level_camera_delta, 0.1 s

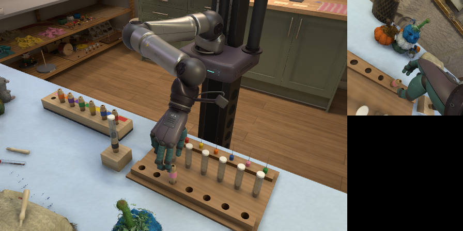R 3 546 554, -1 100 0, -51 0 -86, 48, tips 15 15 124, 24 78 125, 6 78 126, -10 40 66, -21 39 59. Base. Camera 666, 1 58 81, 100 -1 0

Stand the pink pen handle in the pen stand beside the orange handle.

R501528500500500500493t500504500i500495500m500495500l500500500 B500500500
